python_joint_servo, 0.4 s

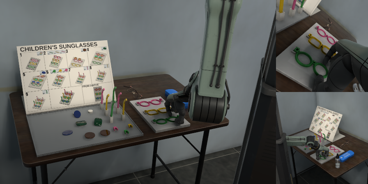R joints 79 -17 101 23 -54 -41, 224 -324 15, 0 0 -100, 69 -73 0, 23, tips 23 27 129, 23 85 130, 8 53 79, -13 50 70. Torso joints 725. Base. Camera 8 897 722, 27 -86 -43, -94 -33 6
arm.servo_j([1.383, -0.296, 1.757, 0.408, -0.936, -0.724])
arm.gripper.move(0.023)
arm.move_thumb(0.023, 0.027, 0.129)
arm.move_index(0.023, 0.085, 0.130)
arm.move_middle(0.008, 0.053, 0.079)
arm.move_ring(-0.013, 0.050, 0.070)
torso.move(0.725)
base.move(0.000, 0.000, 0.000)

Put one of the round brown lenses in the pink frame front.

arm.servo_j([1.381, -0.305, 1.814, 0.394, -0.979, -0.699])
arm.gripper.move(0.028)
arm.move_thumb(0.022, 0.023, 0.128)
arm.move_index(0.022, 0.090, 0.130)
arm.move_middle(0.008, 0.052, 0.088)
arm.move_ring(-0.013, 0.049, 0.079)
